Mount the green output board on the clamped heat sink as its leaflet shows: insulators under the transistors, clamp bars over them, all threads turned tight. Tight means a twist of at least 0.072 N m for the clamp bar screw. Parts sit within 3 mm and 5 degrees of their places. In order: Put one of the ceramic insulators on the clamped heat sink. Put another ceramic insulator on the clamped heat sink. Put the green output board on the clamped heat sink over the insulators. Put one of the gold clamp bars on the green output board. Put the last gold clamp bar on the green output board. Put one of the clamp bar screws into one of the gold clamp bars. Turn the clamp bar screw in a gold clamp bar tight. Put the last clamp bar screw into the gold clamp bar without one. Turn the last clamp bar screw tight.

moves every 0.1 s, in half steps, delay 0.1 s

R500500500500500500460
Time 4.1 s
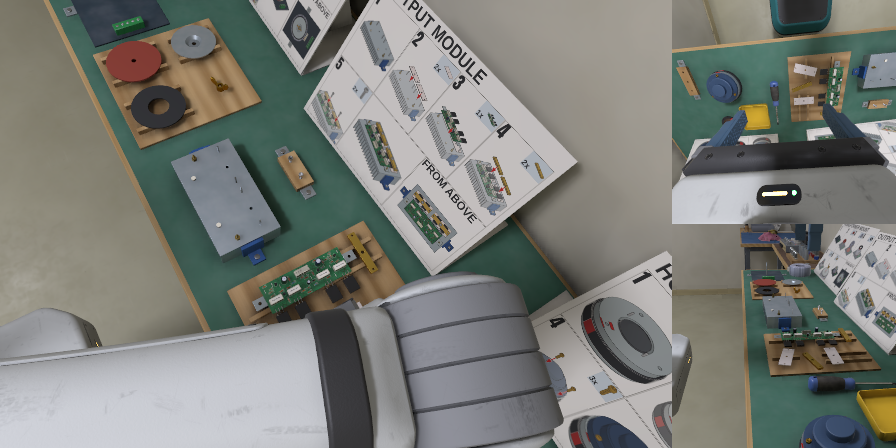C566 R518608257499600500448500585110e427554241

R498506502500496500460
R496516502500488500460
R494536503500474500460
R491558507500458500460
R489576509500446500460
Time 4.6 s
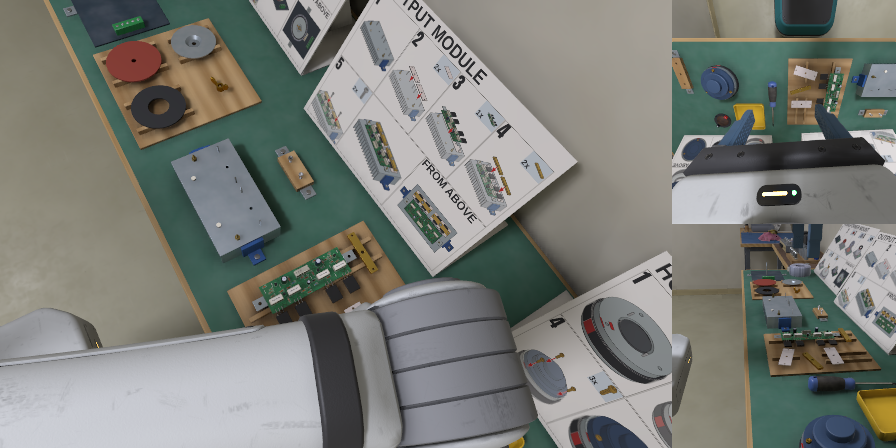C566 R517613258499600500437500578083e426554241

R487584511500440500465
R485588509500438498500
R485590511500436498500
R485588511500436500500
R485588511500438500500
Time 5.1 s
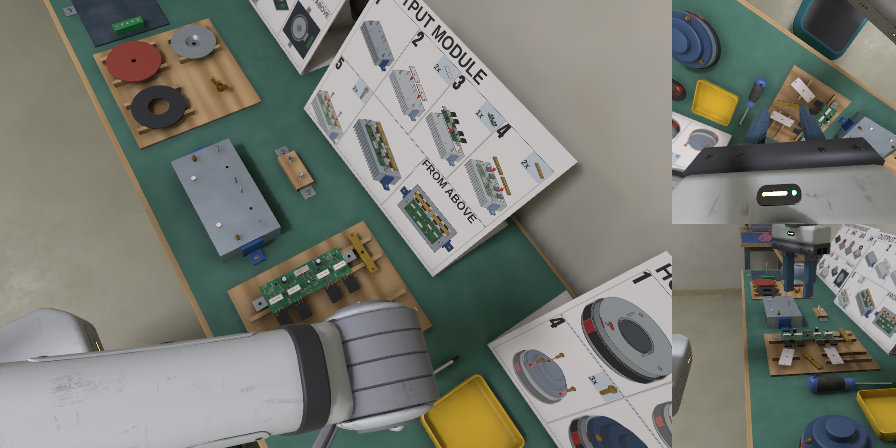C566 R513635260500600500406500534043e425553241

R485590511500438500500
R481594512500438498500
R478596516500444498500
R472594519500456500500
R474574518500470500500
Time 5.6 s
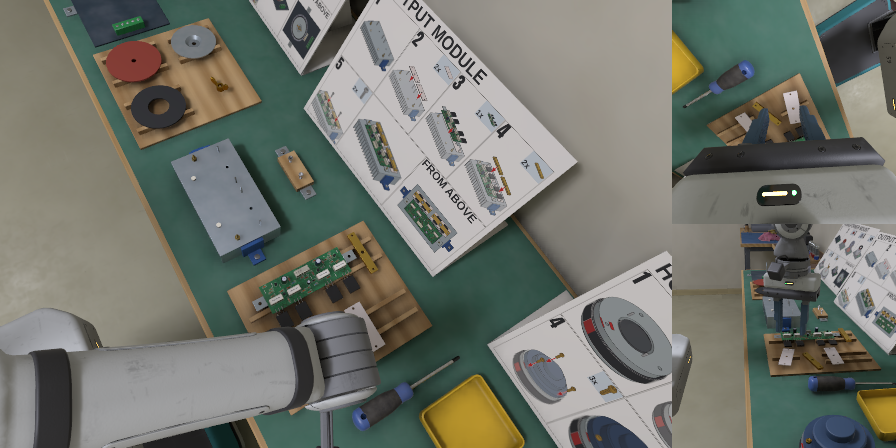C566 R508659264500600500401500483043e429554243

R479550514
R487524509
R494510503500500500500
hold
hold
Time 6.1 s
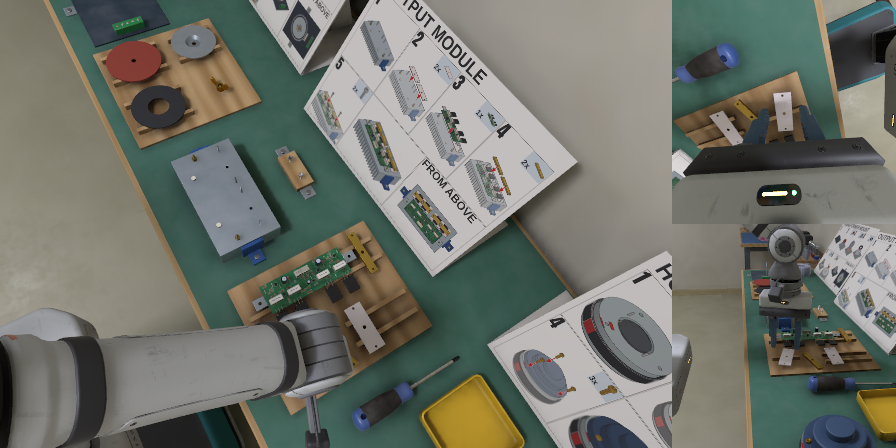C566 R504668266500600500404500473043e432555245

hold
R500510498
R502522498
R502540498
R502550500
R502544500
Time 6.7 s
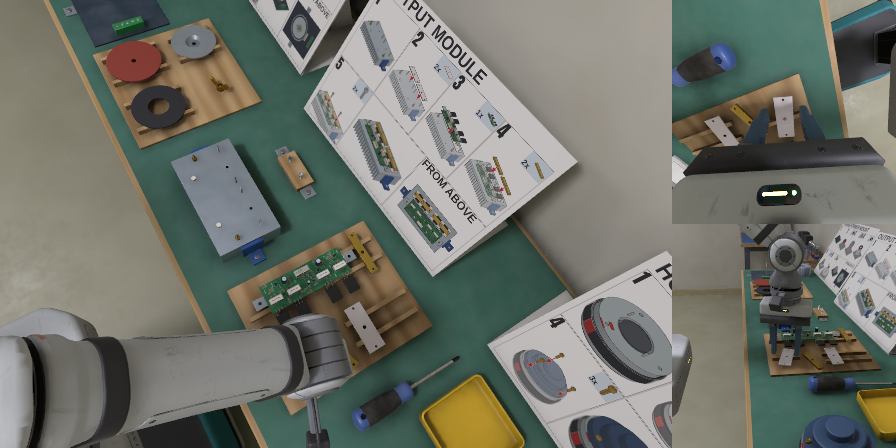C566 R505674266500600500404500473043e435556245

R502530500
hold
hold
R500500500
R500500500500500500460
R500500500500500500460
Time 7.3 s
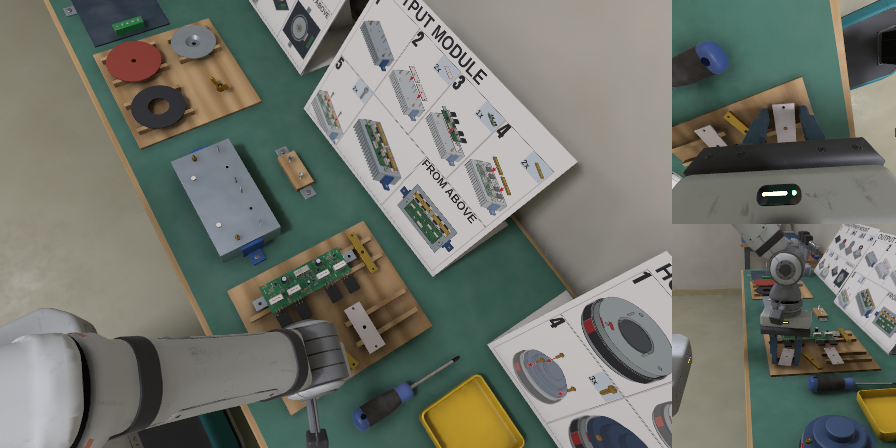C566 R505679266500600500404500473043e440557247

R500500500500500500460
R498500500500500500462
hold
hold
R500500500
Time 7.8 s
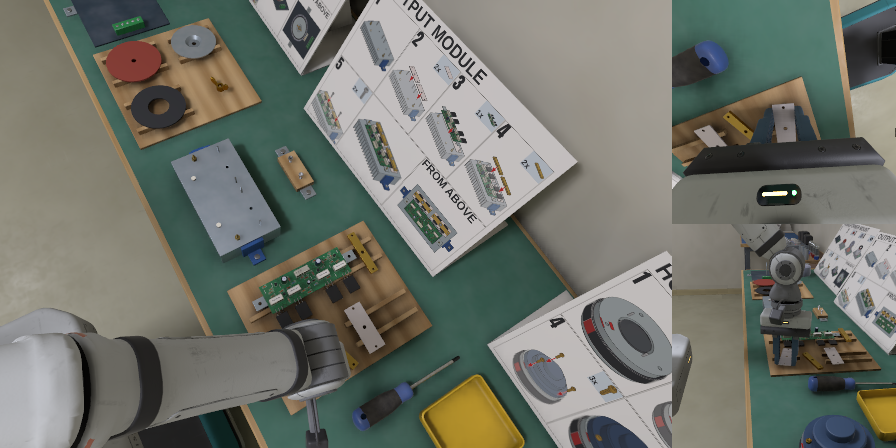C566 R505679266500600500404500473029e440557247

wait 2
R500484502
R497468506500498500500
R492444525500494498500
R483430551500490500500
R475426574498488500500
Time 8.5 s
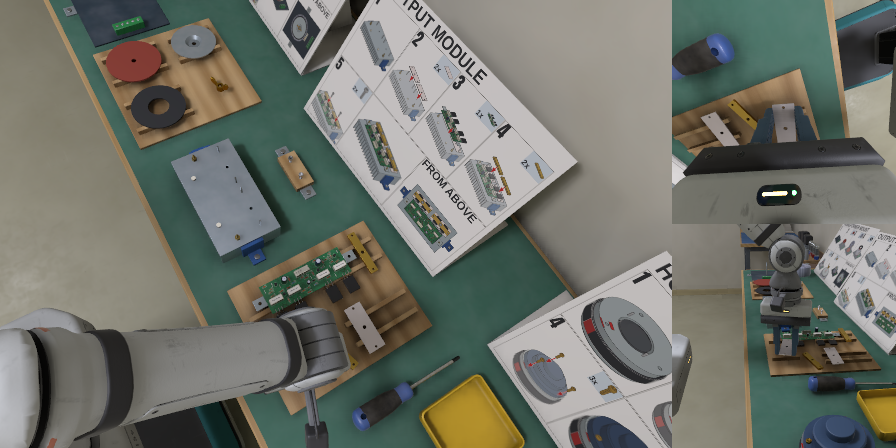C566 R504672269501600500404501471029e435556246

R469434587498486500500
R466456599498486500500
R462476607498486500500
R461494611498486500500
R461498613500486500500
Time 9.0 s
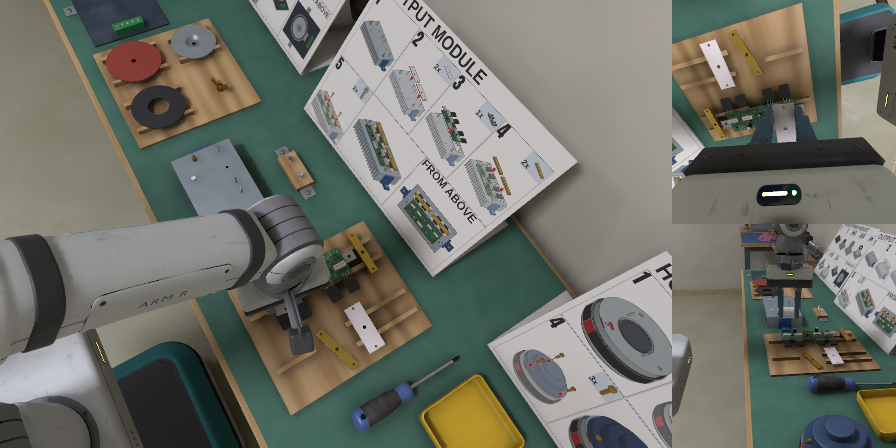C566 R496659293502600497408500460029e428554249

R461502613500486500500
R461502613500488500500
R464510607500488500500
R468518597500490500500
R477526572500492500500
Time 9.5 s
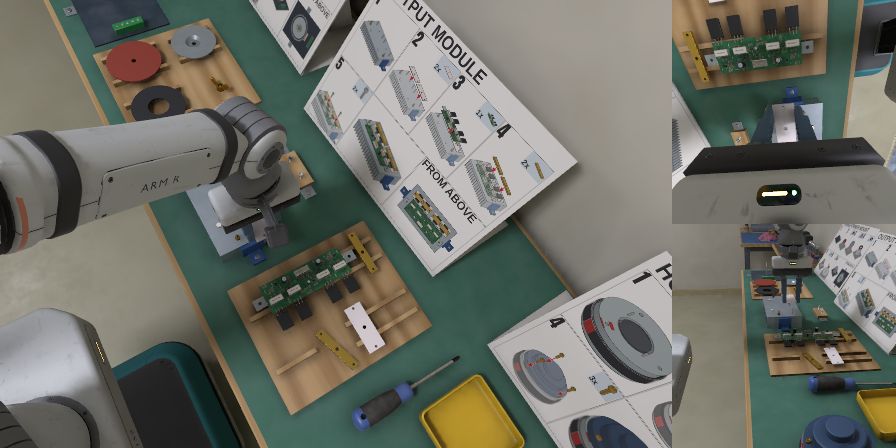C566 R486660320503600495414500450029e430557260

R486526543
R494518518
hold
hold
hold
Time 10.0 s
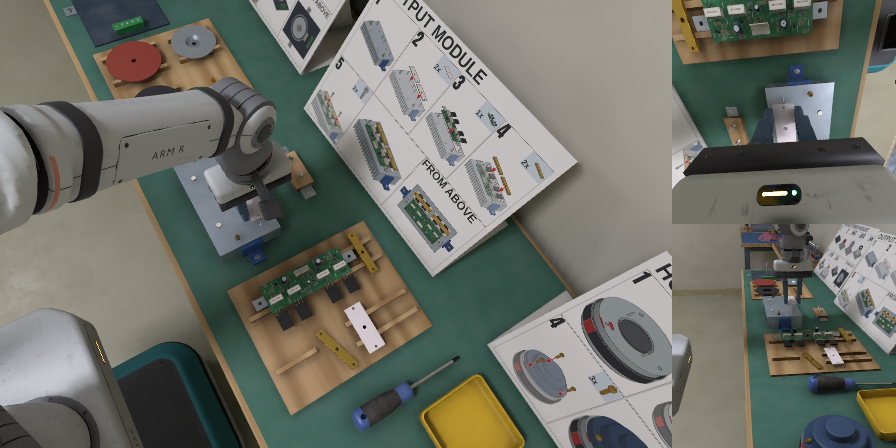C566 R483665328503600496415500448029e433559267

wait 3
R500506498
R502512496498502500500
R502516496
R502514498
R500516500
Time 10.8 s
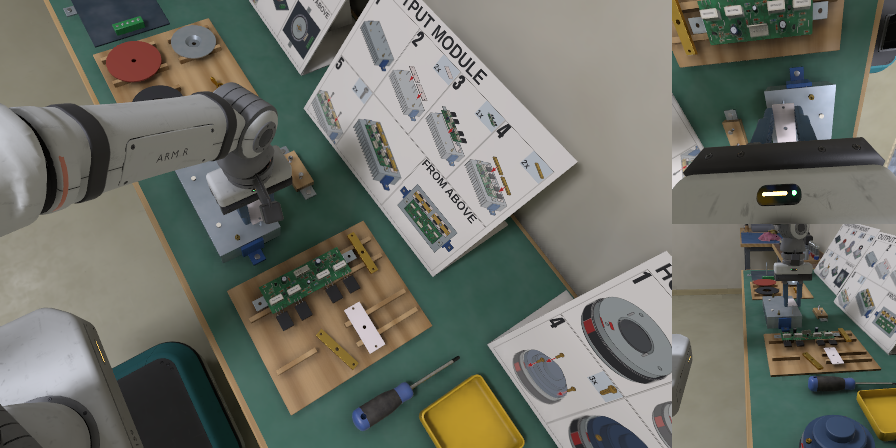C566 R484667328503600495414500448029e434560268

R500518500
R500520500
R502520498
hold
R500504498
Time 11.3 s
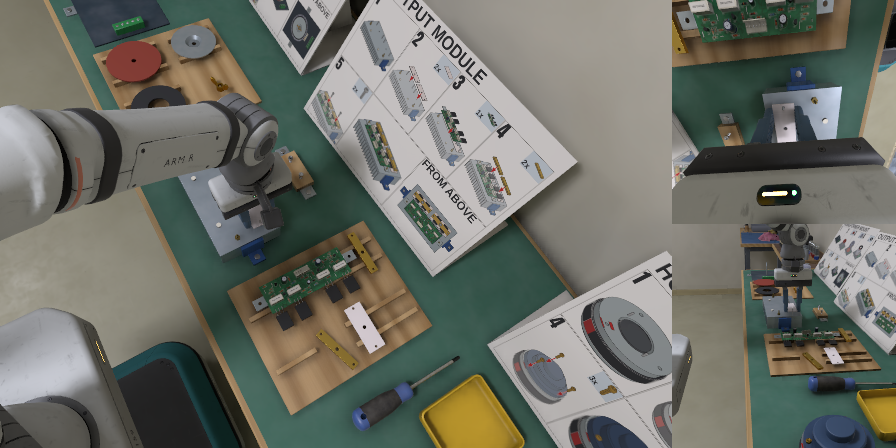C566 R484671328503600495414500448029e435560270

hold
hold
R500500498500500500511
hold
hold
hold
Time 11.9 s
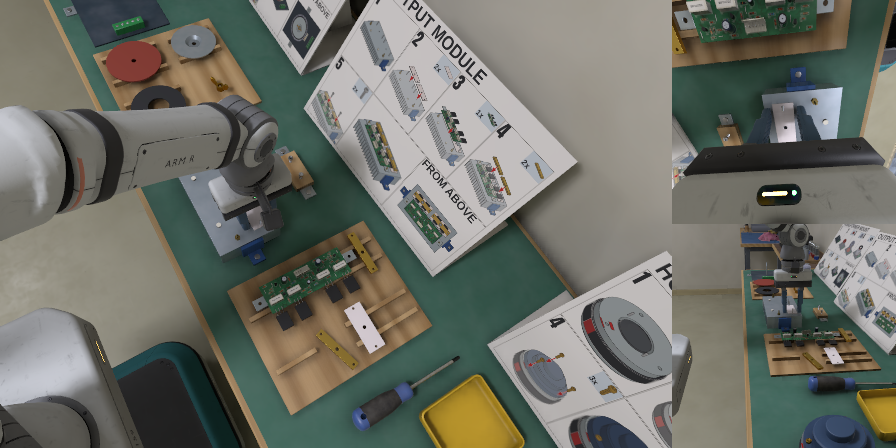C566 R484672328503600495414500449040e435561270

hold
hold
R500484500
R502468498
R515448485
R533442469500500502504
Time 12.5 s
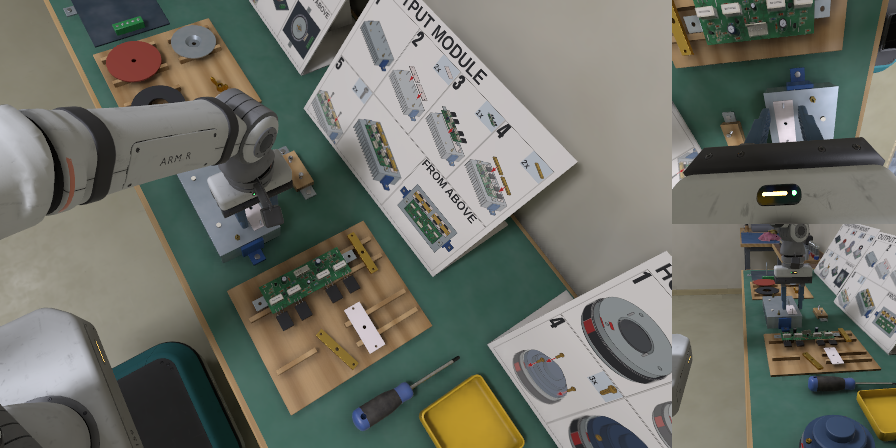C566 R484668327503600495414500448040e434560268

R557452447502500502500
R573472433
R582488424504500500500
R584496422
R584498420502498500500
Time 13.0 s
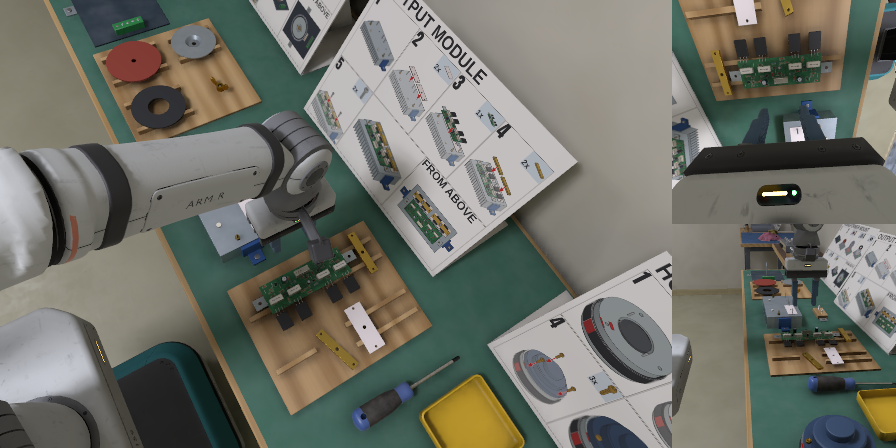C566 R500659313501600498414500448044e436558261

R584502422502498502500
R584510424
R582524426502500500500
R570544436
R557560447
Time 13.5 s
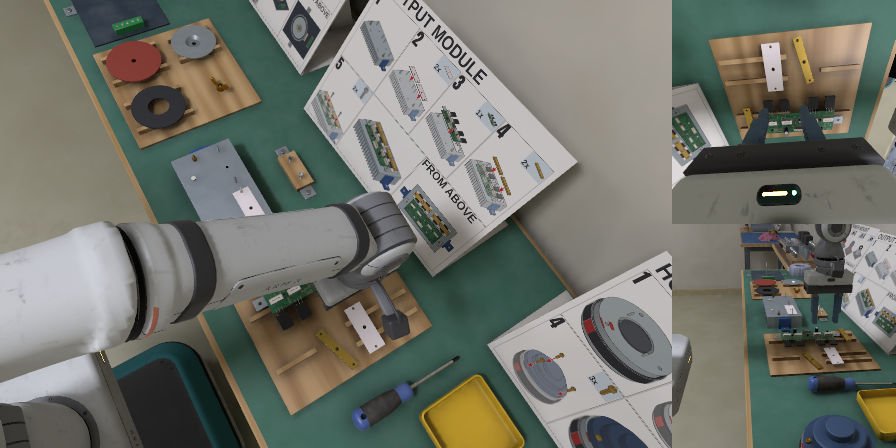C566 R521662293500600500415500448044e446560257

R538556465
R522540480
R507518493
R502506498
hold
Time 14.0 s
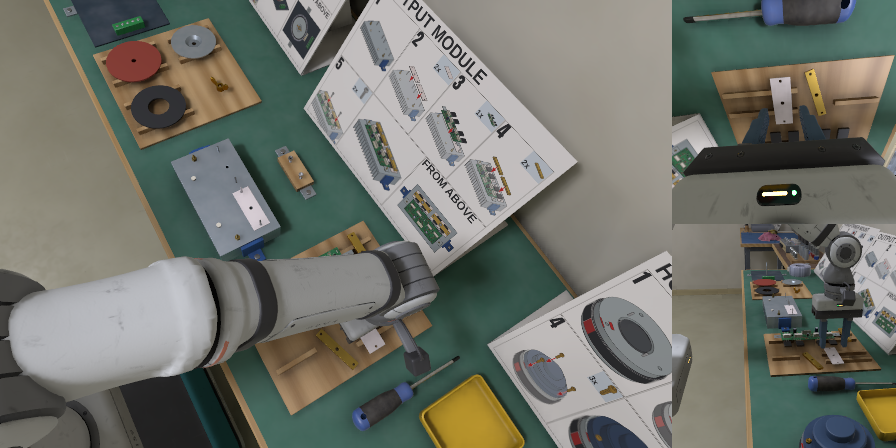C566 R528672287500600500415500448044e455565257

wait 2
R502512496
R507526493
R507534493
R504528496
R500516500
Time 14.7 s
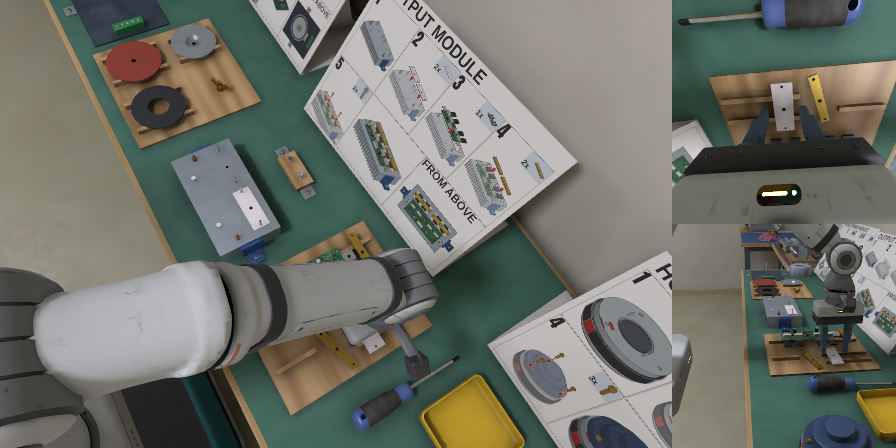C566 R529676286500600500415500448044e457566257

R500506500
hold
R500500500500500500460
R500500500500500500460
R500500500500500500460
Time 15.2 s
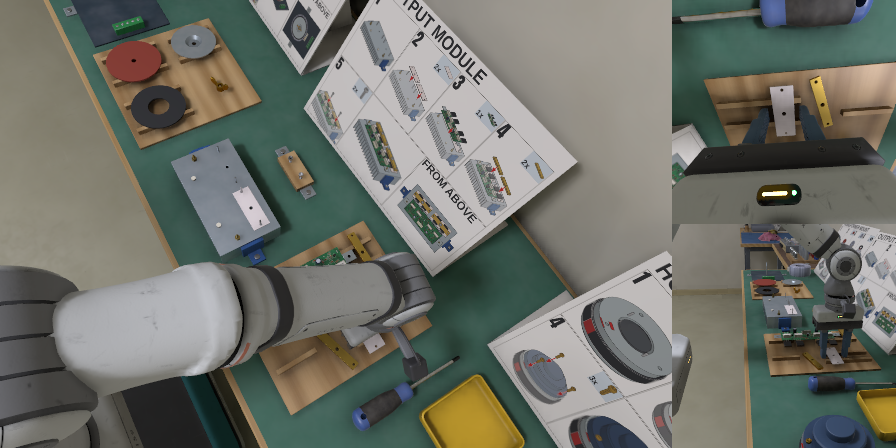C566 R530679286500600500415500448041e459567257

hold
hold
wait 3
R498484500
R496466504
R482442520
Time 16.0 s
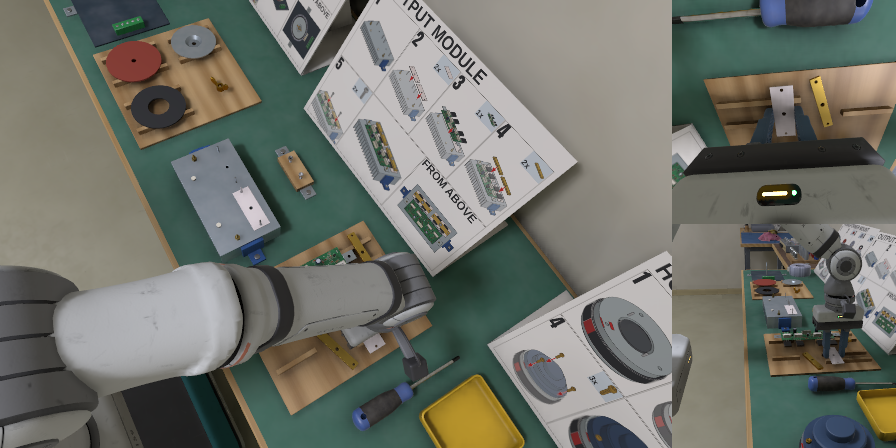C566 R529678286500600500415500448029e458566257

R464430539
R446430559
R435440570
R428462579
R423482585
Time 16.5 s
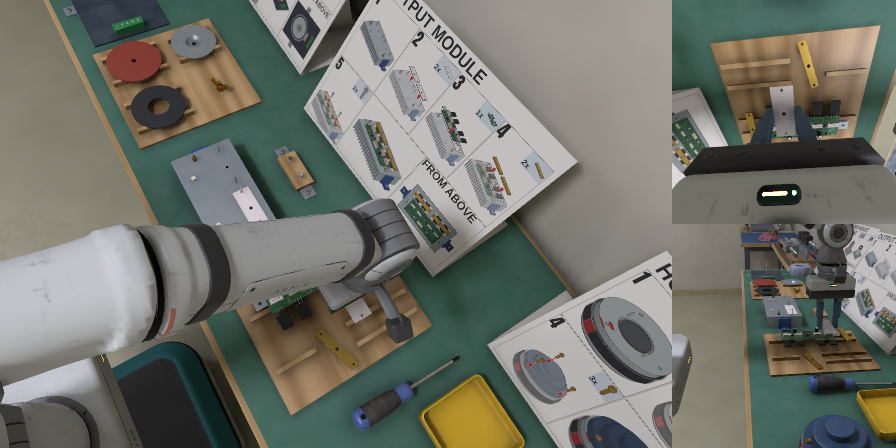C566 R520662296501600500415500448029e447561258

R419496587
R419500589502500502500
R419498589
R421500589
R421500587
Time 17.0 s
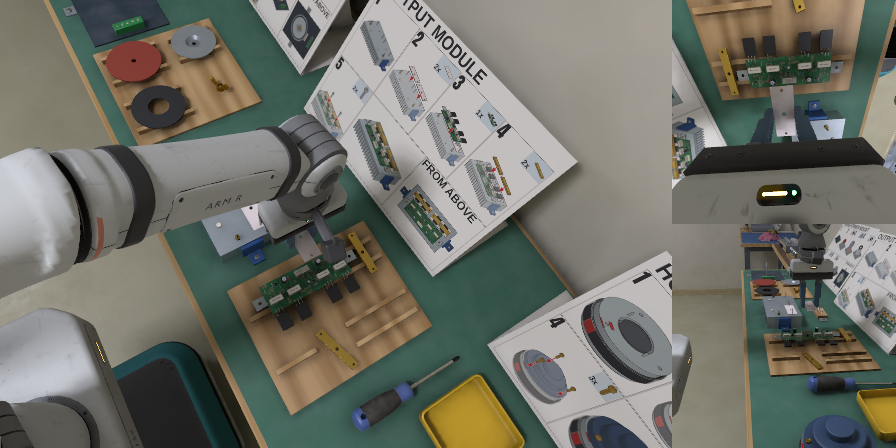C566 R500660318500600500415500448029e438559263

R421500589
R419500589
R419502589
R424510583
R432516576
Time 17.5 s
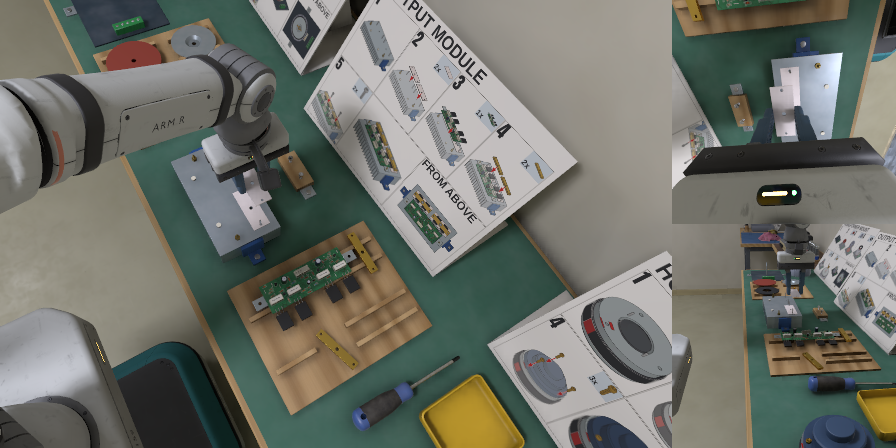C566 R479660341500600499415500448029e433561271

R451524553
R473524534
R489516513
hold
hold
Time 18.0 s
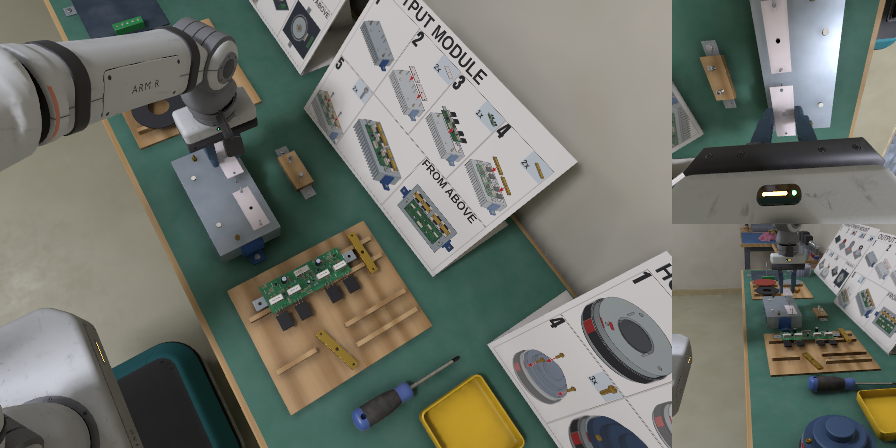C566 R469665353500600500415500448029e431563279

hold
hold
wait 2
R500506500
R502512500
R502516500
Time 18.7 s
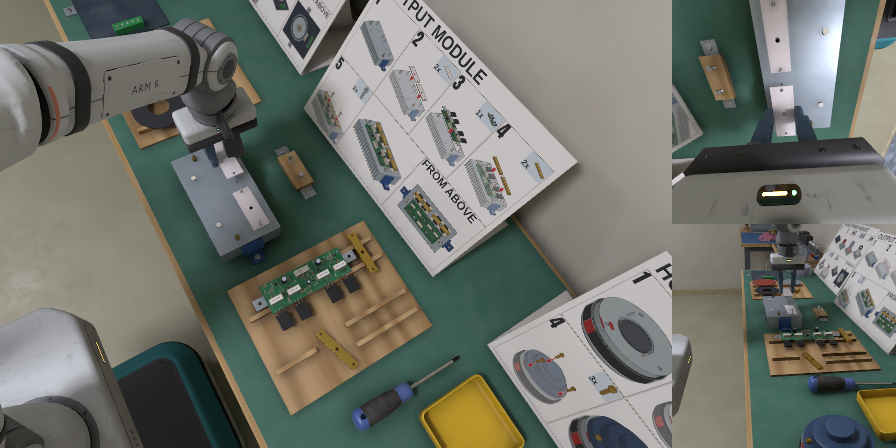C566 R469665353500600500415500448029e431563279

R502514500
R500516498
R500518498
R500518500
R500516500
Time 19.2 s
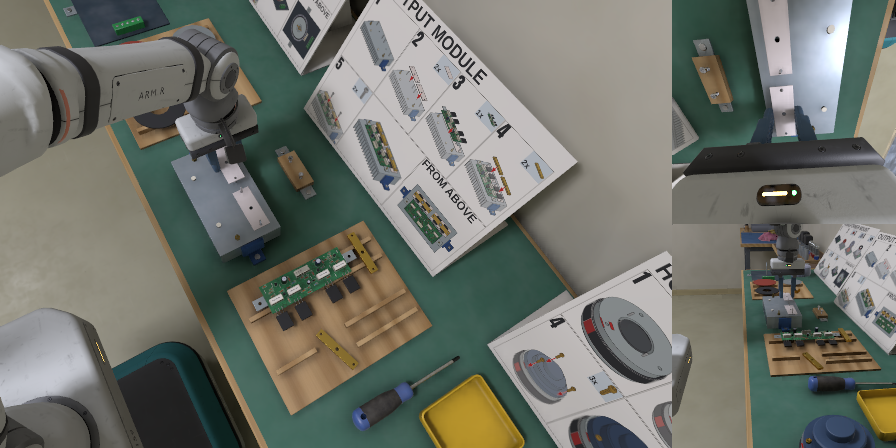C566 R469670353500600500415500448029e432564281

R500510500
hold
hold
hold
R500500500500500500511
hold
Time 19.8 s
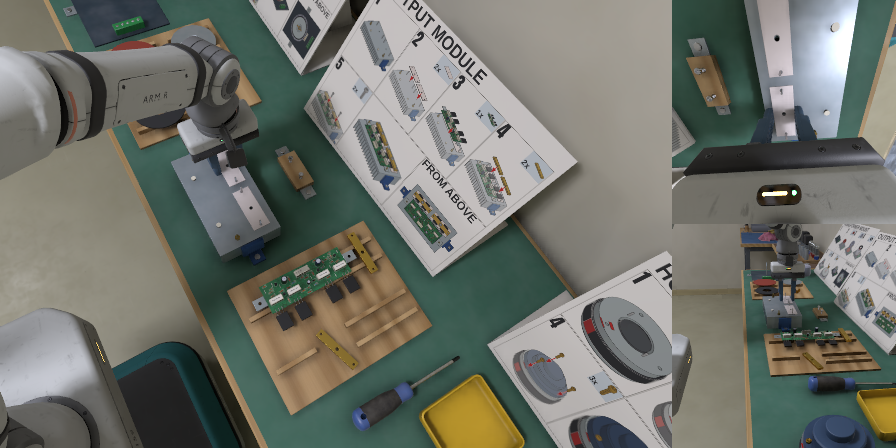C566 R469672353500600500415500448029e433565282

hold
hold
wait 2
R500486500
R500470498500504500500
R507454487500518500500
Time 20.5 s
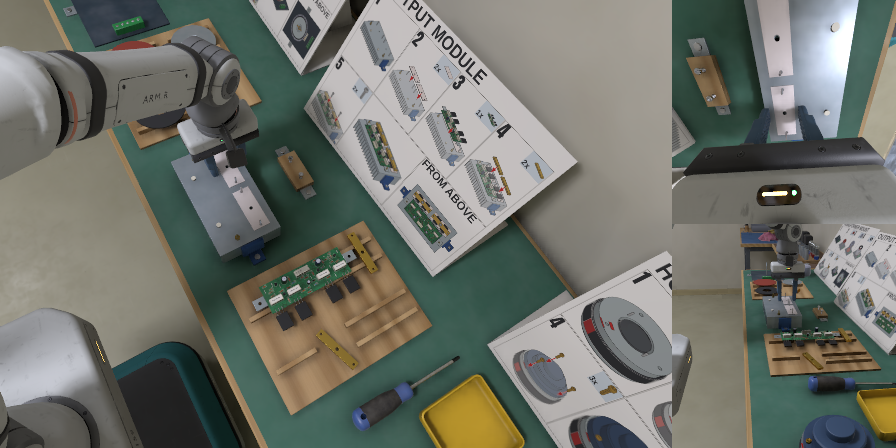C566 R469671353500600500415500448040e433565281

R516448475500534500524
R528454462500548500500
R535466453500556500500
R542480444500562500500
R546490440500562500500
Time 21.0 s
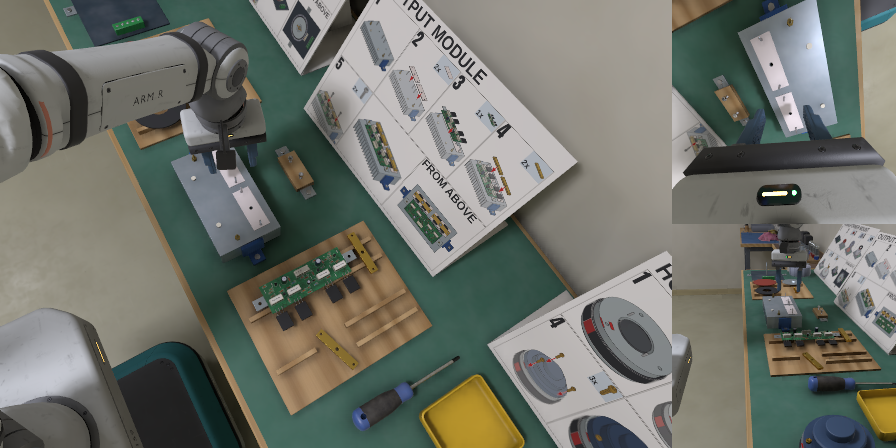C566 R474660346500600500403500477059e431561273

R546496438500562500500
R546498438500562500500
R546500438500562500500
R546500436500562500500
R546500436500562500500
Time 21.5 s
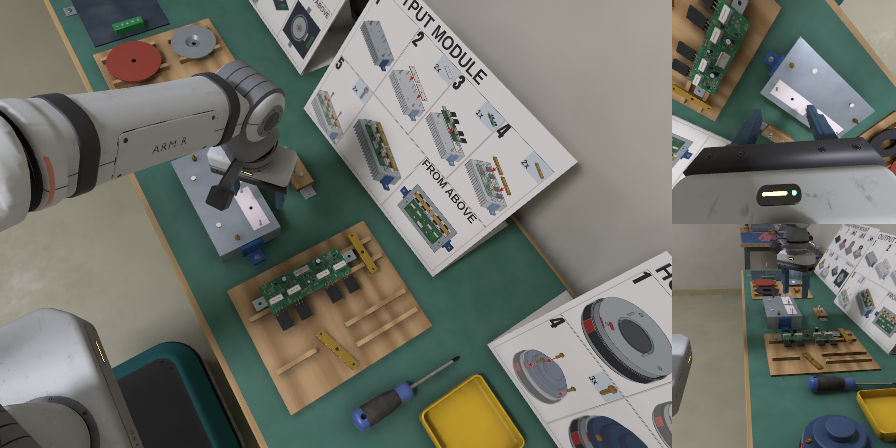C566 R485659330500600500405500531064e433559265

R548500436500562500500
R549506434500562500500
R551518433498560500500
R549536434498548500500
R544550442500532500500
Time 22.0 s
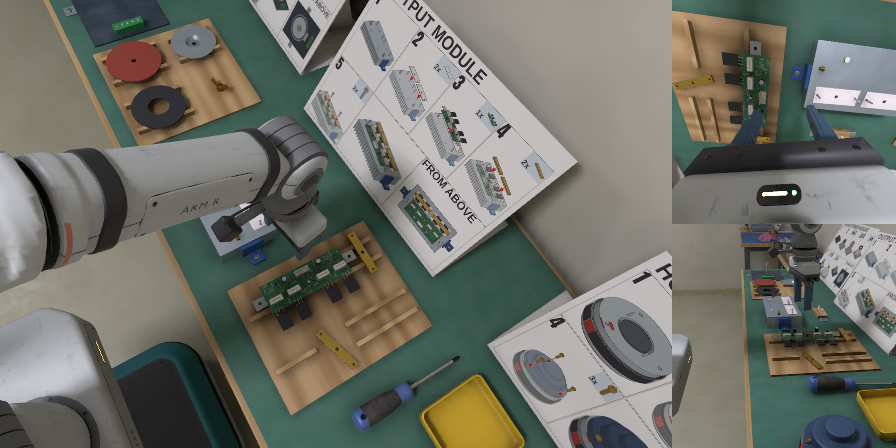C566 R498661314500600500436500576064e436558260

R530548459500516500500
R518534476
R507518491
hold
hold
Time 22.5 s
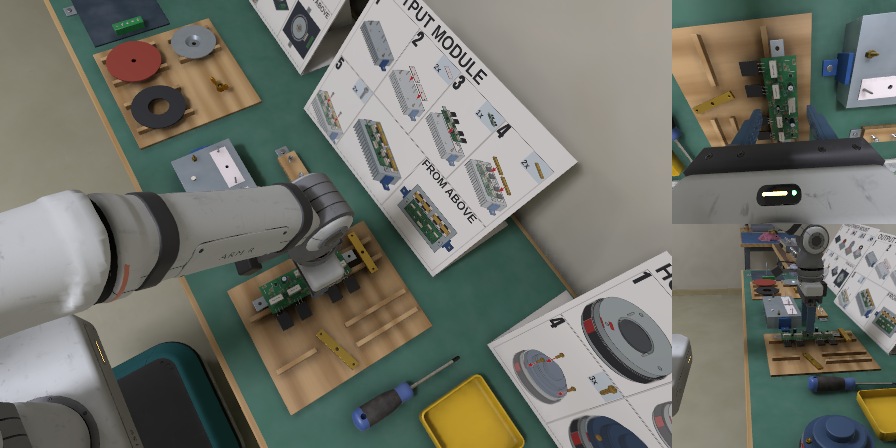C566 R505670305500600500448500585064e442560260

hold
hold
R500508500
R500518500
R502530500500502500500
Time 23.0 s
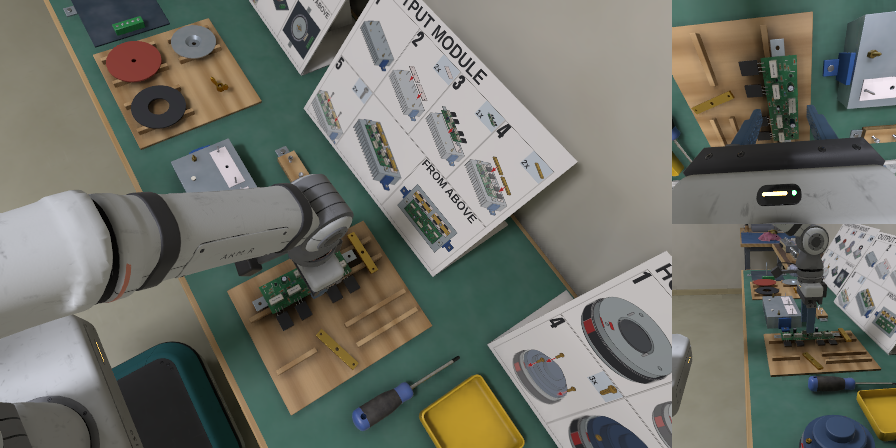C566 R505671305500600500448500585064e442560260

R502536500
R502532498
R500520498
R500508500
hold
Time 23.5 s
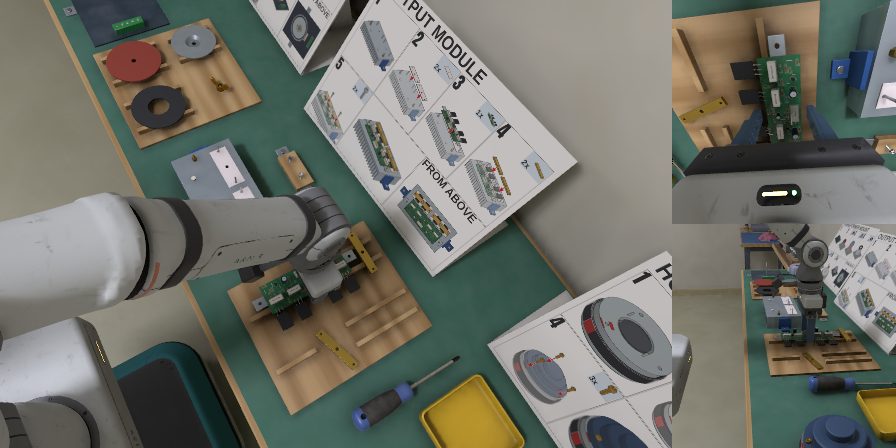C566 R505678304500600500448500586064e445562262

hold
R500500500500500500460
R500500500500500500460
R500500500500500500460
R500500500500500500460
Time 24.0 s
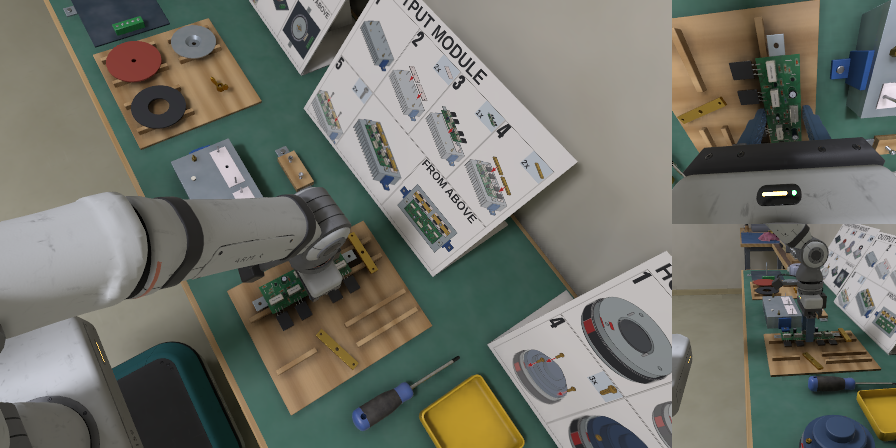C566 R505678305500600500448500586050e446562263

R500500500500500500490
R500500500500500500490
R500500500500500500490
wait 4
R498486500500498500500
R496470502500492500500
R485452511500476500500
R472446521500458500500
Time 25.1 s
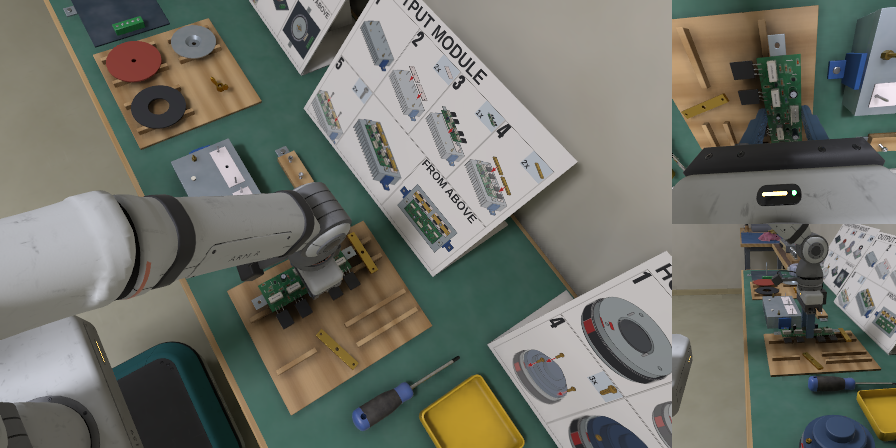C566 R505675305500600500445500583049e444561262

R463444531500444500500
R459448534500438500500
R454458538500436500500
R450468541500436500500
R446480543500436500500
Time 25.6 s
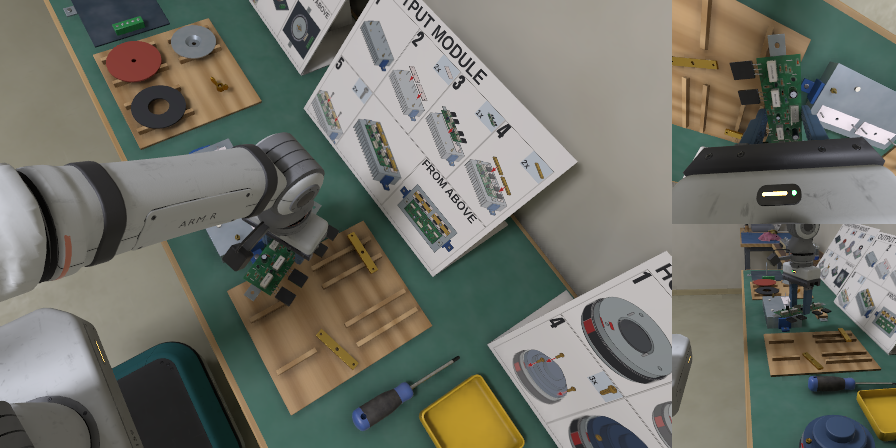C566 R494662313500600500411500546049e435558259

R445488547500436500500
R441494547500436500500
R441498549500436500500
R439500548500436500500
R439502550500436500500
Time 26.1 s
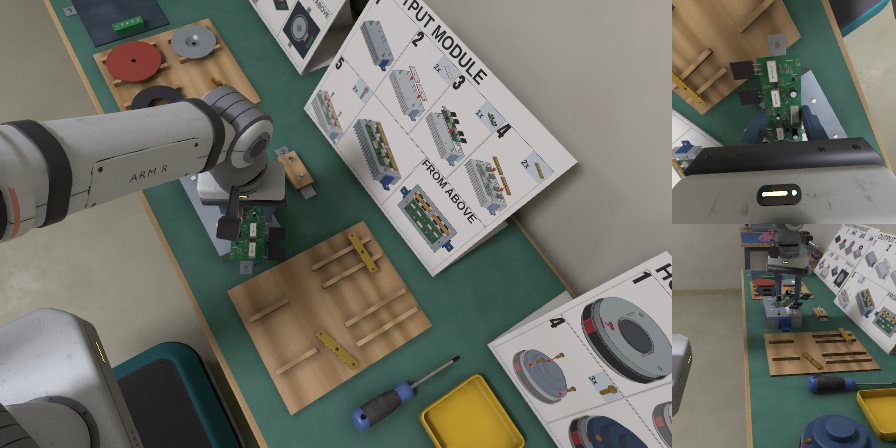C566 R480660325501600500400501491049e429557261

R439510550500438502500
R441516549500446502500
R454522538500464500500
R472522523500480500500
R487514509
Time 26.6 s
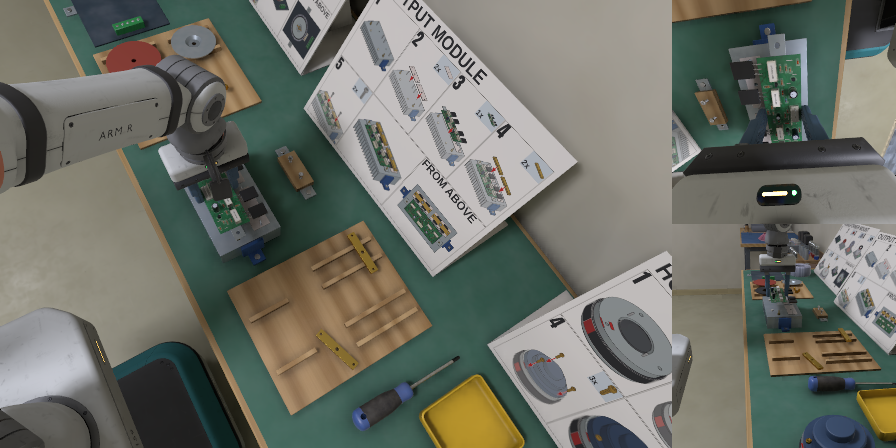C566 R466664336500600500414500449049e427558266

hold
R500500500
hold
R500500500
hold
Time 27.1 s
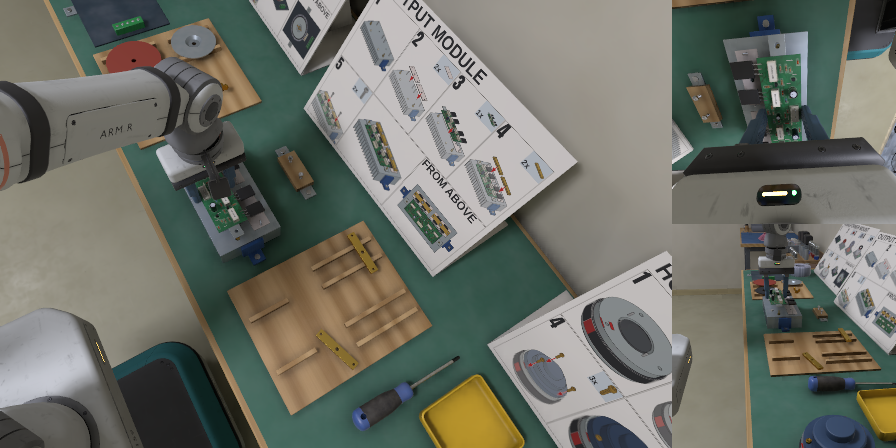C566 R466665337500600499415500447049e427558268

hold
hold
R500506500
R498514500
R498518500
R498518500
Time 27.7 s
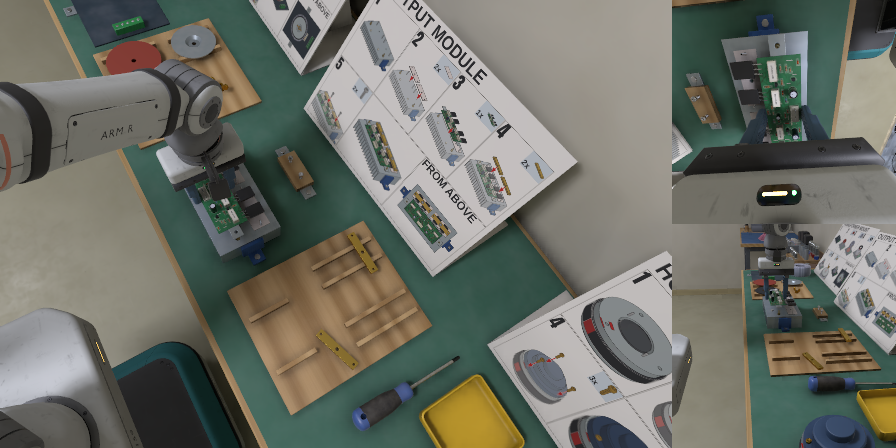C566 R465667337500600499415500447049e427558268

R500520500
R500520500
R500514500
hold
hold
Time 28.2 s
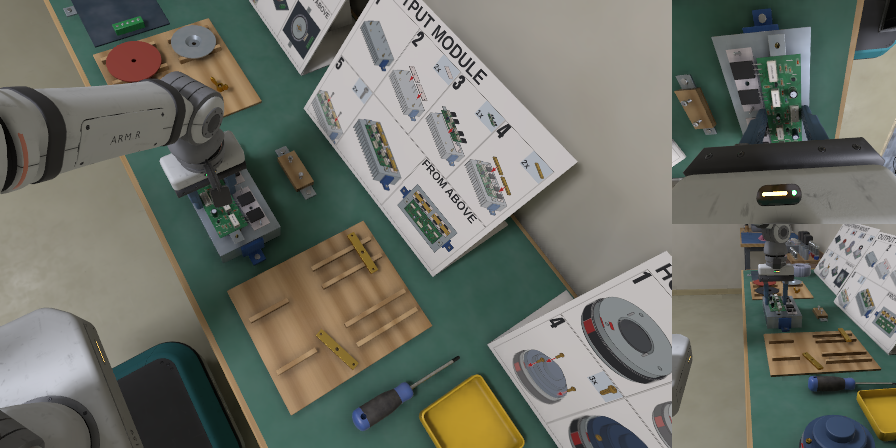C566 R465671337500600499415500447049e428559270

R500500500500500500510
R500500500500500500508
hold
hold
hold
hold
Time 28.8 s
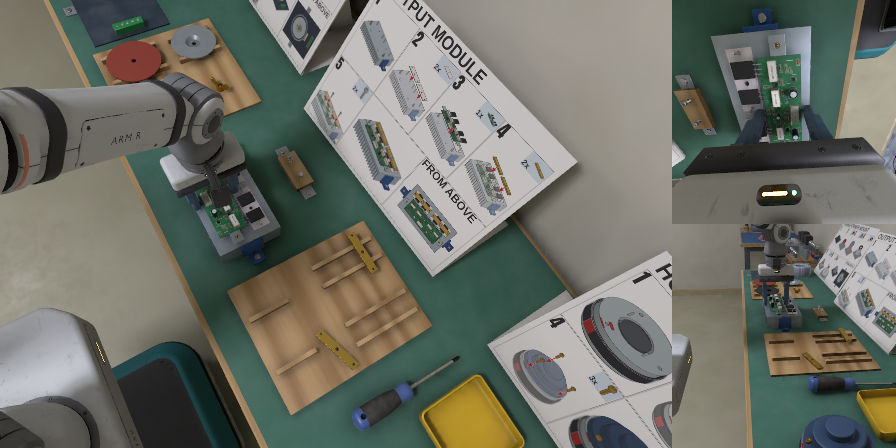C566 R465672337500600500415500447057e429559270

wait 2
R500484498
R504466496
R525448492
R550442485500500500471
R581454476
